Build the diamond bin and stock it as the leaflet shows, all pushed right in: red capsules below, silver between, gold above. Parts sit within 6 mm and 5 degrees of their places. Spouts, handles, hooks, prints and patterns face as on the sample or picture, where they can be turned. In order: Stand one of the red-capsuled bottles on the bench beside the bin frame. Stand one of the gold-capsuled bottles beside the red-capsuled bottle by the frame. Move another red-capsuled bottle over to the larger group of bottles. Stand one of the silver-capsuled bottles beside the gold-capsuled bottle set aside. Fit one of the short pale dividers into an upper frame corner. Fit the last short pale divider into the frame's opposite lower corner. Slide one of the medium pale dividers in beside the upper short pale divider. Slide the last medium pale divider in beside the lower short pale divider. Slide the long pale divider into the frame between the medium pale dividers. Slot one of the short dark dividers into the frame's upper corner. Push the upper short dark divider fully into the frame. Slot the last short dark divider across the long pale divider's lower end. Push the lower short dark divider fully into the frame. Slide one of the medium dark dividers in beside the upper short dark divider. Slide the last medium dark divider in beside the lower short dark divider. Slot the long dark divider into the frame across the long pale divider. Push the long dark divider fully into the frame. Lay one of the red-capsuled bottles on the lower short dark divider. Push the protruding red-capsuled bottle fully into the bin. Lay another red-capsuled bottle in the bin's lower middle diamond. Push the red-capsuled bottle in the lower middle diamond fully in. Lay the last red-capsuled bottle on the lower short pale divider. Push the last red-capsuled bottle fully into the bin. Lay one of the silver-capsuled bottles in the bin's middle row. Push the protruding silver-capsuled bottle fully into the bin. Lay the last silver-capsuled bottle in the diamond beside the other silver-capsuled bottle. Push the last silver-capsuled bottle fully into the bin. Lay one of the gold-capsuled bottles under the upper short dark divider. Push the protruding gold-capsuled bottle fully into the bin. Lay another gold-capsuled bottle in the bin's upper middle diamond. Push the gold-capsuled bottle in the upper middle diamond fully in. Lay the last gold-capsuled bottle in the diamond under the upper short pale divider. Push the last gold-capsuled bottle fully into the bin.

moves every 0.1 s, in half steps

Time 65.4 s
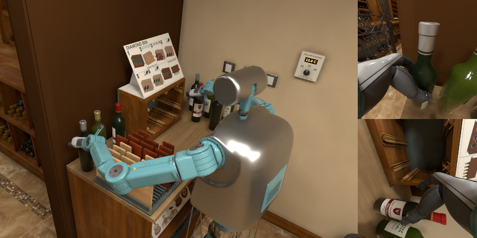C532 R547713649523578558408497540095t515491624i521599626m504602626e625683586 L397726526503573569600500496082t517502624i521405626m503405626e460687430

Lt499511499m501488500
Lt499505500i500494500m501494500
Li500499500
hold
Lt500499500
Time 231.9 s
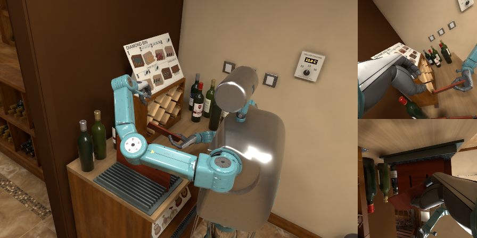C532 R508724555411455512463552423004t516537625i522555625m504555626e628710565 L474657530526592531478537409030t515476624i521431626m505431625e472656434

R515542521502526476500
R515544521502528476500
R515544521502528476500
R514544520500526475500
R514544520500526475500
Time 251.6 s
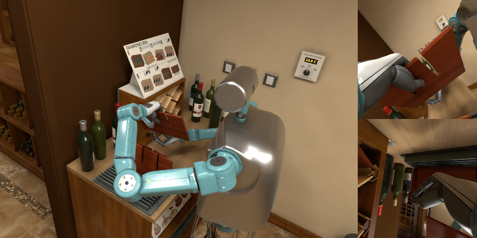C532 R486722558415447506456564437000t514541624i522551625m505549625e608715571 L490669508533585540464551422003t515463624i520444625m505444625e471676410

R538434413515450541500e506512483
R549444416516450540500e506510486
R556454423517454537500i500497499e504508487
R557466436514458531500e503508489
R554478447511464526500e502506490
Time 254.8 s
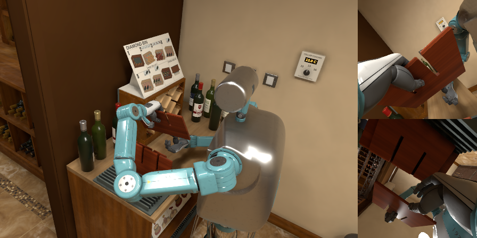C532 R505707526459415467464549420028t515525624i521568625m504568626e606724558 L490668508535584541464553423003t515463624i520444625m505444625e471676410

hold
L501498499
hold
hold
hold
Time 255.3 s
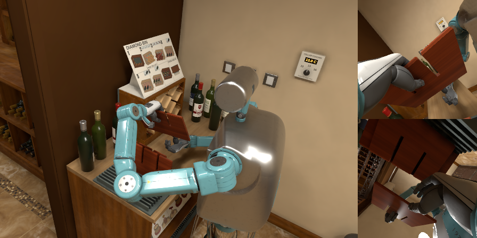C532 R505707526459415467465549420028t515525624i521568625m504568626e606724558 L491668508535584541464553423003t515463624i521444626m504444625e471676410

R493484490499502501500
R486468480499504504500
R482456476499502504500
R480450477
R482448479499502501500 L500500500
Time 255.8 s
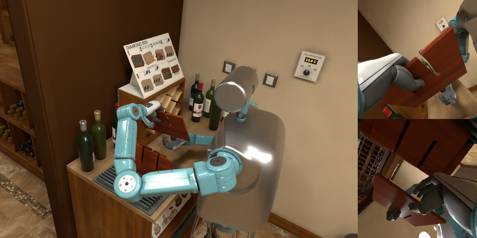C532 R501697521460414468462547420028t515525624i521568625m504568626e603725557 L491668508535584541464553423003t515463624i521444626m504444625e471676410

R483448477
R483446477500500500500
R483448477
R483454480
R487460484
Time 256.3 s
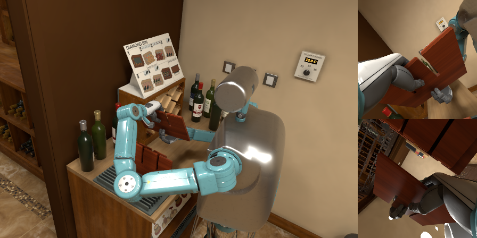C532 R496684515460414469462547420028t515525624i521568625m504568626e597724560 L491668508535584541464553423003t515463624i521444626m504444625e471676410

R493476490
hold
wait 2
Rt500505500i500496500m500494500
hold
Rt500505500i500496500m500494500
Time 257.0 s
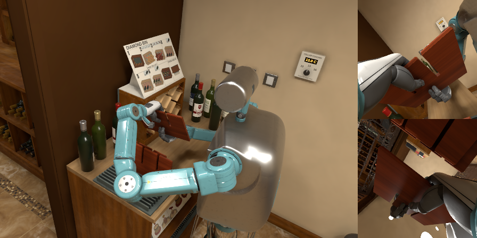C532 R496682514460414468462547420021t515529624i521565625m504564626e596724561 L491668508535584541464553423003t515463624i521444626m504444625e471676410

Rt500504500i500496500m500494499
Rt500504500i500496500m500494499
Rt500504500i500496500m500495500
Rt500504500i500495500m500495500
Rt500504500i500496500m500501500
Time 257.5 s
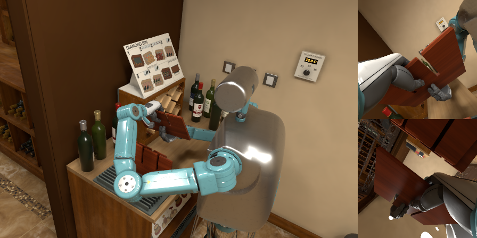C532 R496682514460414468462547420009t515534624i521559625m504557626e596724561 L491668508535584541464553423003t515463624i521444626m504444625e471676410

Rt500504500i500495500
Rt500499500i500495500
Rt500503499i499498499m500496499 Lt502482494m500507497
Rt501511496i499493497m500494498
Rt502520493i499490495m500492497
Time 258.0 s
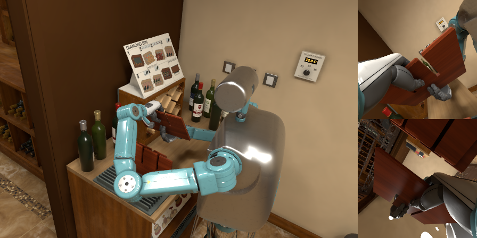C532 R496682514460414468462547420006t515536624i521556625m504557625e596724561 L491668508535584541464553423004t515463624i521444626m504444625e471676410

Rt502520492i499489495
Rt502519493
hold
Rm501493497
Rt502518493
hold
Lt501491497i500507498m500503499
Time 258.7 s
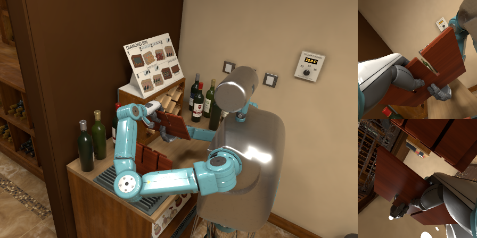C532 R496682514460414468462547420004t515537624i521556625m504556625e596724561 L491668508535584541464553423004t515463624i521444626m504444625e471676410

Lt501500500i500500501m500501500
Lt500501500i500499500m500499500
Lt500502500i500499500m500498500
Lt500502500i500498499m500497500
Li500497499
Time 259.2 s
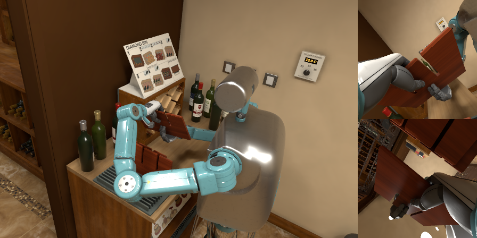C532 R496682514460414468462547420004t515538624i521556625m504556625e596724561 L491667508535584541464553423009t515466625i522442626m504441626e471676410

Lt500507499i500491499m500492499
Lt500510500i500489500m500490500
hold
Lm500496500
Lt500502500
hold
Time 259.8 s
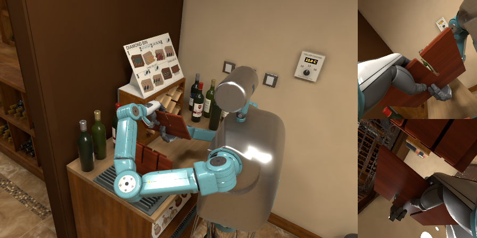C532 R496682514460414468462547420004t515538624i521556625m504556625e596724561 L491668508535584541464553423029t515475625i522431626m504431625e471676410

hold
hold
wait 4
L499490496
L492474489
L483454480e493470490
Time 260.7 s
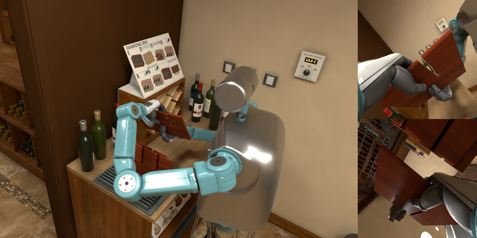C532 R496682514460414468462547420004t515538624i521556625m504556625e596724561 L490665507535584541464553423030t515476625i522431626m504431625e471675409

L479438473e493460490
L479430470e494460491
L478426471e494458497
R504504507500500497500 L485424476e496456501
R512514521499498493500 L499420482e497450506
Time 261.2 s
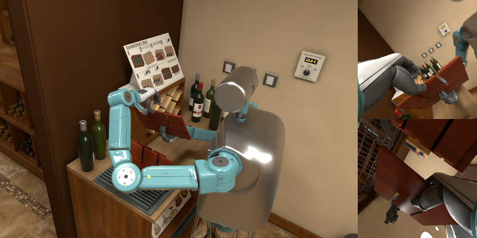C532 R496682515459414468462547420004t515538624i521556625m504556625e596723562 L484646499535584541464553423030t515476625i522431626m504431625e469664408

R519514540499498484500 L513426490
R519504557499496473500 L518444499
R519492568496496465500 L516464502
R517488572495496463500
R519488571496494465500t501517494
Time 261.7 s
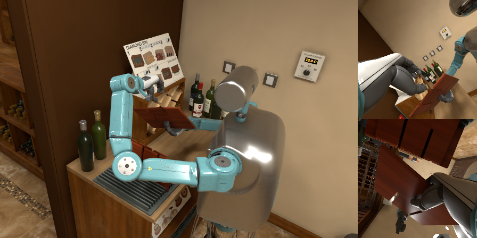C532 R500683530440427468478553418004t515538624i521556625m504556625e607710576 L488633498535584541464553423030t515476625i522431626m504431625e469655410

R519488571496494465500
R517488572495496463500e532408556
R517488572495496463500
R517488572496496465500
R517488572496494465500
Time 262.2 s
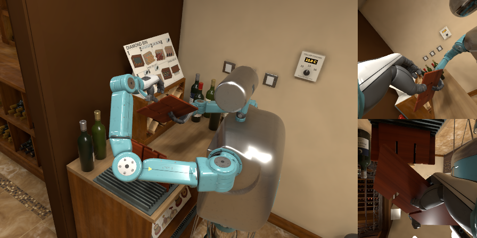C532 R504682550420450467501554416004t515537624i521556625m504556625e615685590 L488634498535584541464553423030t515476625i522431626m504431625e469656410

R517486572496494465500
R515486572498496463500
R515486572498496463500
R517486572496496465500
R520488575496498465500
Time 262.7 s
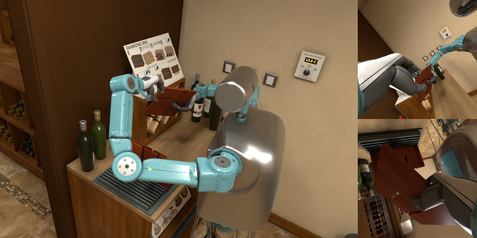C532 R508679569409480464523548415004t515538624i521556625m504556625e616665595 L487634498535584541464553423030t515476625i522431626m504431625e469656410

R525490577498502463500
R532492573500506463500
R542496568503512466500
R552502561506520472500
R557508550510528479500
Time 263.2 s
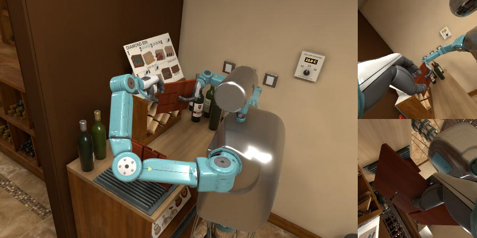C532 R518678588405511471530540414004t515537624i521556625m504556625e619669593 L487634498535584541464553423030t515476625i522431626m504431625e469656410

R560512533513532487500
R561516522516534493500
R558520516517536497500
R554524515517536500500
R548532520516534502500
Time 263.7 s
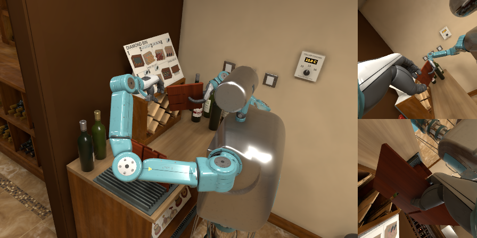C532 R533683596402519505505551414004t515537624i521556625m504556625e632688580 L488634498535584541464553423030t515476625i522431626m504431625e469656410

R542540526517534503500t500517493i500489496m500492496
R539548532517534503500e539536437
R535554539517532503500
R531560546516532504500
R528566551516534504500
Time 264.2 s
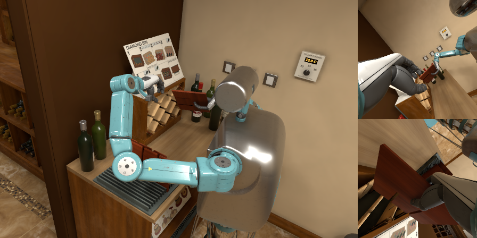C532 R543697607408512537478563426004t515537624i522556625m503556625e641699563 L488634498535584541464553423030t515476625i522431626m504431625e469655410

R522572557516534504500
R516576560516532504500
R505564557513526504500
R490542547508518503500
R484522530504510501500
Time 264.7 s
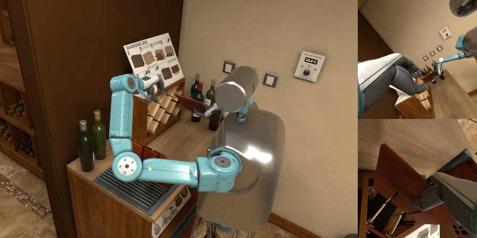C532 R546713622421503561458570442004t515537624i522556625m503556625e639707555 L488634498535584541464553423030t515476625i522431626m504431625e469655410

R490508513
hold
hold
hold
hold
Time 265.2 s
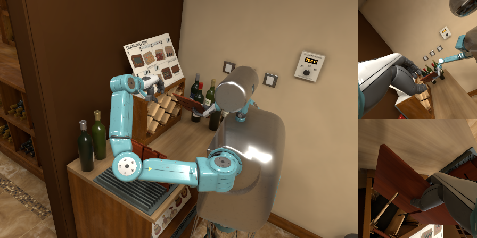C532 R545715624422502562457570443004t515537624i522556625m503556625e638708556 L488634498535584541464553423030t515476625i522431626m504431625e469655410

R494500506503496503500
R490502513506492506500
R487504515507490507500
R489504514507490507500
R493502507
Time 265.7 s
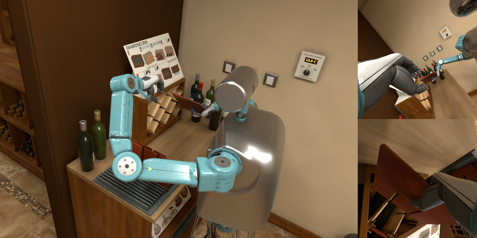C532 R542715627418496556458571443004t515537624i522556625m503556625e635709558 L487634498535584541464553423030t515476625i522431626m504431625e469655410

hold
hold
R500498500
hold
hold
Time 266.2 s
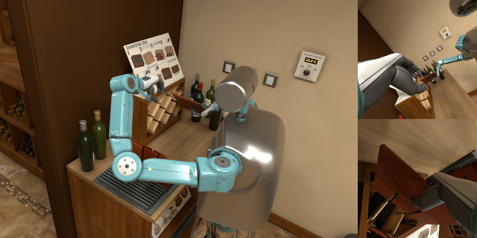C532 R542715627417496556458571444004t515537624i522556625m503556625e634709558 L488634498535584541464553423030t515476625i522431626m504431625e469655410

hold
R499500501
R496502504
R494502506
R491500506
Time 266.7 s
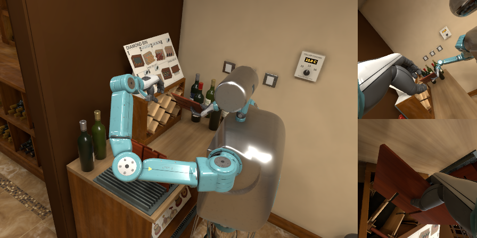C532 R541716628417496556458571444004t515537624i522556625m503556625e634709559 L488634498535584541464553423030t515476625i522431626m504431625e469655410

R490498507
R490498507
R491498506
R491498506
R491500506
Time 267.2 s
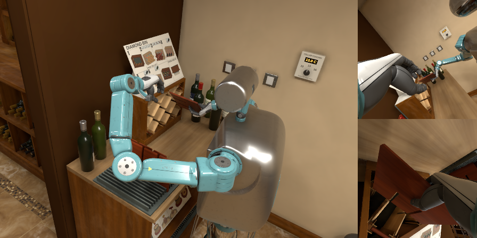C532 R539715629417496556458571444004t515537624i522556625m503556625e632709561 L488634498535584541464553423030t515476625i522431626m504431625e469655410

R493504507
R496504510
R496502507499500499500
R491498503497502497500
R489494500497504497500
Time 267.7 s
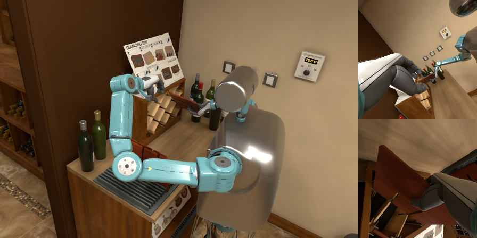C532 R537716631418497556458571443004t515537624i522556625m503556625e631708563 L488634498535584541464553423030t515476625i522431626m504431625e469655410

R489492500499504499500
R490494501499504499500
R490494501500504497500
R489494500499504496500
Rt500517494m501491496
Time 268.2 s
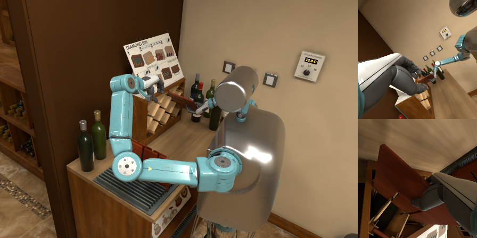C532 R534715632420500560458571444004t515537624i522556625m503556625e630707566 L488634498535584541464553423030t515476625i522431626m504431625e469655410

hold
R500498500
hold
hold
R483498511
R464498524
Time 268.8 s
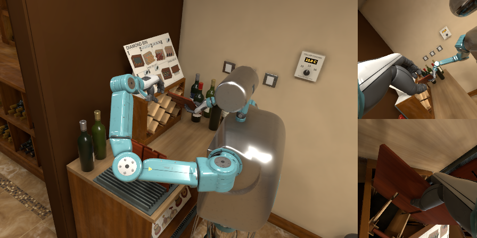C532 R531714633420500560458571444004t515537624i522556625m504556625e629706567 L488634498535584541464553423030t515476625i522431626m504431625e469655410

R453500532
R447500535
R444498538
R444500538
R444500538
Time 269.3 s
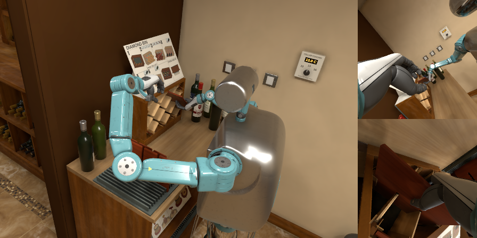C532 R517715643420500560458571444004t515537624i522556625m504556625e617703578 L488634498535584541464553423030t515476625i522431626m504431625e469655410

R443498536500502500500
R444498538
R444500538
R446498536
R450498532
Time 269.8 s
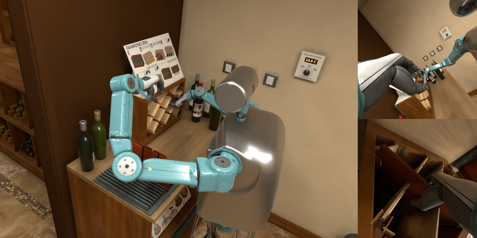C532 R501715653420501560458571444004t515537624i522556625m504556625e600700586 L488634498535584541464553423030t515476625i522431626m504431625e469655410

R461498526
R474500517
R489500508
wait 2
L499500501
hold
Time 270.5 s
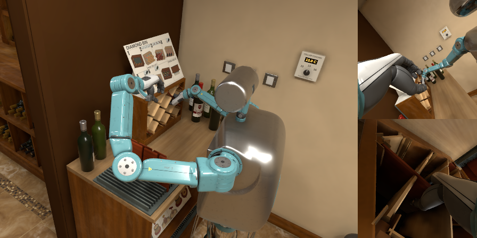C532 R497715656420501560458571444004t515537624i522556625m504556625e592699587 L488634498535584541464553423030t515476625i522431626m504431625e469655410

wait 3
Rt501515495i499492497m501492496
Rt500506498i500496499m500497498
Rt500499500i500501500m500501500
Rt500499500i500501500
Rt500498500i500502500m500502500
R500502500t500498500i500502500m500502500
Rt500496500i500504500m500505500
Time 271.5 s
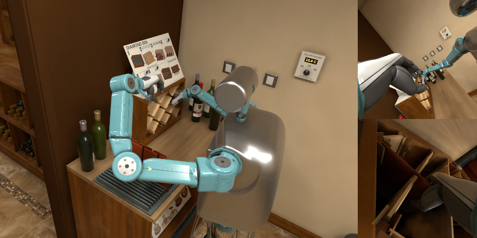C532 R497715656420500560458571444010t515534624i522559625m504559625e592699587 L487634498535584541464553423030t515476625i522431626m504431625e469655411

Rt500496500i500505500m500505500
hold
hold
Ri499500500
hold
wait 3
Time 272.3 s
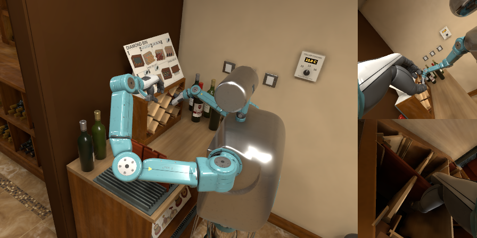C532 R497715656420500560458571444018t515531624i521563625m504564625e592699587 L487634498535584541464553423030t515476625i522431626m504431625e469655411

R511498492
R527498482
R544498474
R553500465
R557500461
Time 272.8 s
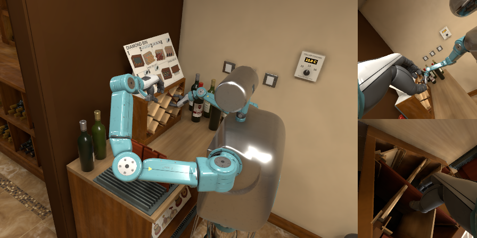C532 R507715649420501561458571444018t515531624i521563625m504564625e604700585 L488634498535584541464553423030t515476625i522431626m504431625e469655411

R557500461
R550498468
R538500476
R520500486
hold
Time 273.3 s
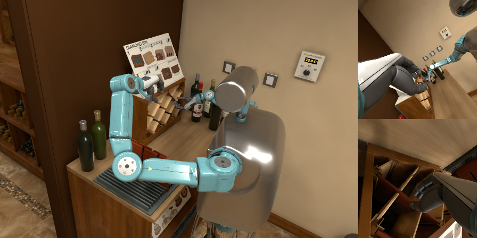C532 R517714643420500560458571444018t515531624i521563625m504564625e618700580 L488634498535584541464553423030t515476625i522431626m504431625e469655411

R500502500
hold
hold
hold
L497522506493502501500t500495500i500506500m500504500
L494546514486504505500t500494500m500505500
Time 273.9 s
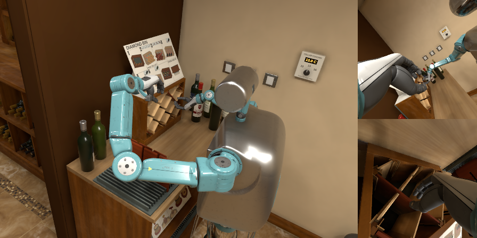C532 R517715643420500560458571444018t515531624i521563625m504564625e618700580 L487635498535585540463551422028t515475625i522431626m504432625e469656411

L491570525480504508500m500505500
L488586531474506511500t500494499i499504499m500502500
L487596532472508514500t500499500i500501500m500501500
L487598532474506517500e502506534
Re496504499 L487598532479504521500i500499500e502504528
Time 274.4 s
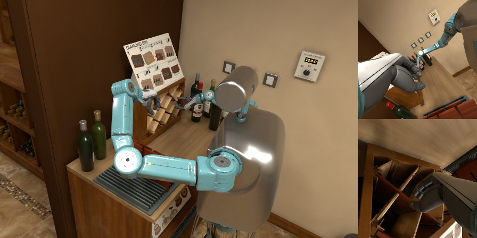C532 R517715643420501560458571444018t515531624i521563625m504564625e618700580 L484659505526595517455528415017t515469624i521437626m504436625e469658419

L485598531481504527500
L484598535481506529500
L484596538481504529500
L487596541481504527500
L490596541481504524500
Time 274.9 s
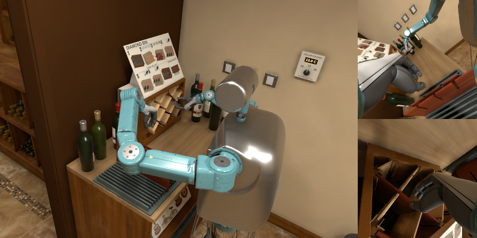C532 R517715643420500560458571444018t515531624i521563625m504564625e617701580 L479686514502600499447500415018t515469625i521437625m504436625e471661430

L492594538483504520500
L493588532484502515500e515514541
L494574520490502510500e510512524
L496554507e504518507
L500528500e501516499
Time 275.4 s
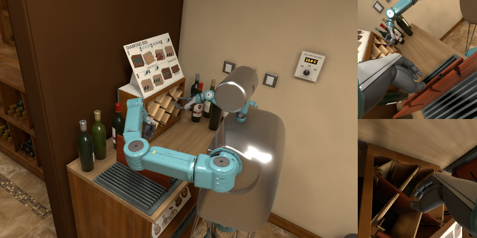C532 R517715643420500560458571444018t515531624i521563625m504564625e617701580 L477707521491599487446484418018t515469625i521437625m504436625e474666439

L501508499
hold
hold
hold
L499516499
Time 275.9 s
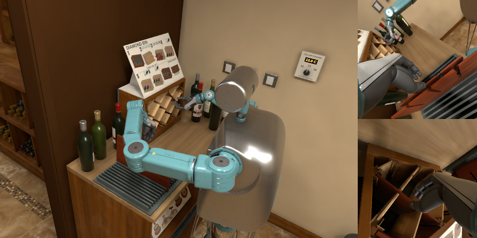C532 R517715643420500560458571444018t515531624i521563625m504564625e617701580 L477708521491599487446484417018t515469625i521437625m504436625e474667439

L499530499500498503500
L501532501
L504524507500500500500
L506524509
L506528509
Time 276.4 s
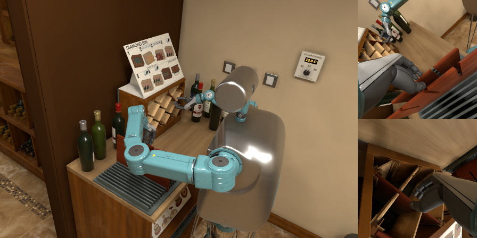C532 R517715643420500560458571444018t515531624i521563625m504564625e617701580 L477716522490599487447484417018t515470625i521437625m504436625e475670439

L504532507
L504534507
L501540504
L500544500
L500546497
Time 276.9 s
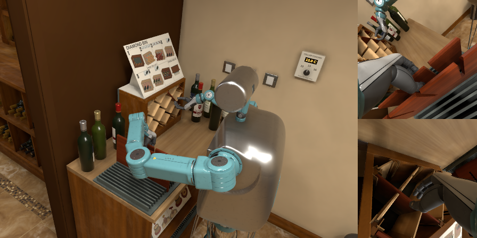C532 R517715643420500560458571444018t515531624i521563625m504564625e617701580 L478727523490599487446484417018t515470625i521437625m504436625e476676440

L499542499
L499526499
hold
hold
hold
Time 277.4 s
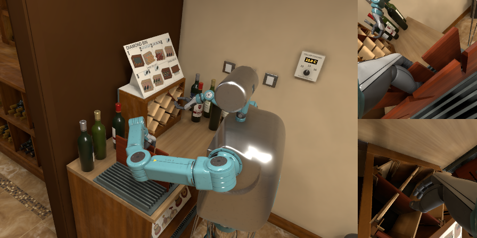C532 R517715643420500560458571444018t515531624i521563625m504564625e617701580 L478731522490599487446484417018t515470625i521437625m504436625e477679440

Lt500495500i500504500m500504500
Li500505500m500505500
Lt500495500i500505500m500505500
Lt500495500i500505500m500505500
Lt500495500i500505500m500505500
